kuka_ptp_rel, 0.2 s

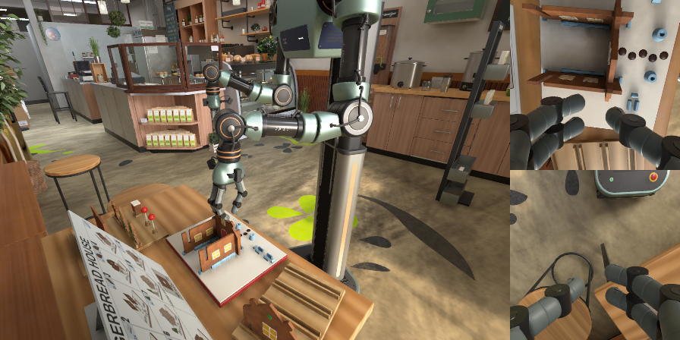R joints -2 -4 117 -5 -115 -92, 388 -224 259, 0 0 -100, 0 100 0, 17, tips 0 -18 146, 12 17 147, -12 17 147. L joints -2 12 99 10 -93 30, 425 310 169, 7 4 -100, -88 -47 -8, 18, tips 0 18 146, 12 -17 146, -12 -17 147. Torso joints 918. Base. Camera 493 872 546, -22 -88 -42, -97 26 -2

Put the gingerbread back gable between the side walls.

R: PTP_REL {A1 -0.01, A2 0.23, A3 0.00, A4 0.29, A5 0.01, A6 0.13}
R: GRIP(17.7)
L: PTP_REL {A1 -1.25, A2 8.34, A3 -1.62, A4 7.96, A5 3.01, A6 2.35}
L: GRIP(18.1)
